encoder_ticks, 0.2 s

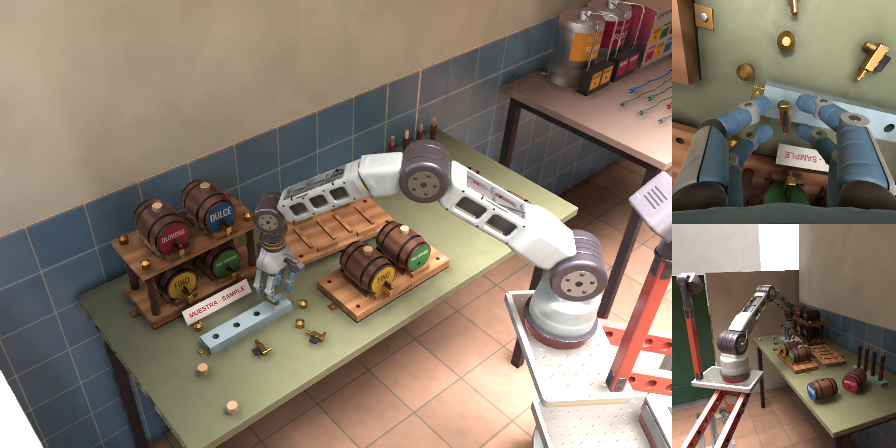R joints 12 53 67 0 60 -63, 991 -149 82, 0 1 -100, 64 77 1, 27, tips 19 -21 147, 18 21 147, -18 21 146, -18 -22 146. Torso joints 366. Base. Camera 925 1134 1329, -5 -78 -63, -100 6 0
2188,2654,2809,2052,2728,1332,27,19,-21,147,18,21,147,-18,21,146,-18,-22,146,366,0,0,2048

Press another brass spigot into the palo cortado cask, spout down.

2187,2655,2809,2048,2728,1332,27,19,-22,147,18,22,147,-18,22,146,-18,-22,147,366,0,0,2048
